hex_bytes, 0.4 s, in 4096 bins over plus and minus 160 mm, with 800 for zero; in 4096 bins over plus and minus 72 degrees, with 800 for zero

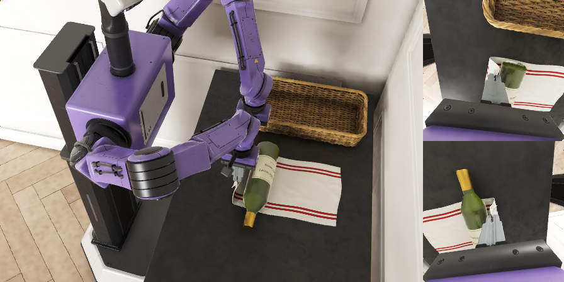R 82 1094 764, 0 100 0, -96 0 26, 3. L 126 1096 922, 0 100 0, 96 0 -27, 2. Base. Camera 1992, 0 78 63, 100 0 0

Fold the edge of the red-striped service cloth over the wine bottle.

8007F9802800800800F12800800800800800800FFF9D7800802
